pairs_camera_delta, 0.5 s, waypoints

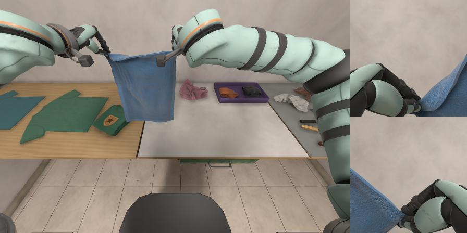R 3 -218 388, -12 6 99, -14 -99 4, 0, tips 11 35 104, 18 39 105, 4 40 105. L -228 -215 385, 10 6 99, -13 99 -5, 0, tips 13 -32 105, 18 -41 105, 4 -43 106. Base. Head 0 45. Camera 1432, 0 -66 -75

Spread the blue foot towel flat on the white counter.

R: position x=+0 y=+0 z=+0 rotation rx=+0.0 ry=+0.0 rz=+0.1 thumb thumb_x=+8 thumb_y=+38 thumb_z=-26 index index_x=-5 index_y=-26 index_z=-17 middle middle_x=+1 middle_y=-14 middle_z=-9 | L: position x=+0 y=+0 z=+0 thumb thumb_x=+6 thumb_y=-42 thumb_z=-28 index index_x=-4 index_y=+28 index_z=-18 middle middle_x=+0 middle_y=+15 middle_z=-9 | base forward=+0 left=+0 turn_left=+0.0 | head pan=-0.1 tilt=+0.0
